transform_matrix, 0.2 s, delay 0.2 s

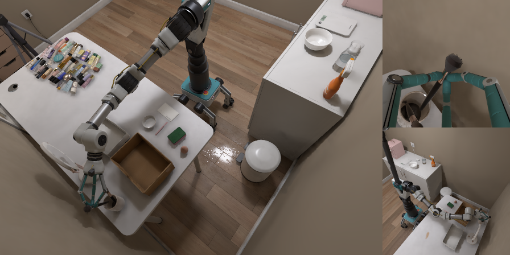R 211 -1115 139, 35 -78 -52, -92 -40 -2, 6, tips 0 -14 199, 6 4 198, -5 4 198. Base. Camera 707 -898 1048, -33 31 -89, 82 56 -11
matrix: 0.191 -0.918 0.348 0.211 -0.480 -0.397 -0.782 -1.115 0.856 -0.018 -0.517 0.139; gripper: 0.006; thumb: 0.000 -0.014 0.199; index: 0.006 0.004 0.198; middle: -0.005 0.004 0.198
base: 0.000 0.000 0.000

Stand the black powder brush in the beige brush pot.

matrix: 0.191 -0.917 0.351 0.209 -0.482 -0.399 -0.780 -1.104 0.855 -0.020 -0.519 0.086; gripper: 0.000; thumb: 0.000 0.000 0.194; index: 0.004 -0.005 0.196; middle: -0.001 -0.008 0.194
